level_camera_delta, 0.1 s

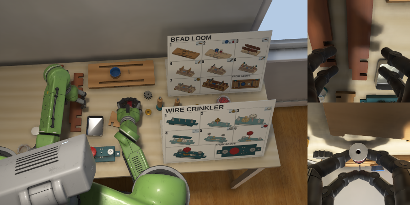R -107 1432 571, -2 62 79, -100 0 -3, 17, tips 18 -16 146, 18 17 146, -18 5 141, -18 -6 142. L -346 1389 553, 0 100 0, 100 0 3, 70, tips 18 43 146, 18 -43 147, -18 -43 147, -18 43 147. Base. Camera 1469, 0 93 37, 100 0 0

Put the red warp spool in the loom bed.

R500471504500506506486t500517493i500475489m500489495r500511495 L500500500500500500501t500501500i500500500m500500500r500500500 B500500500
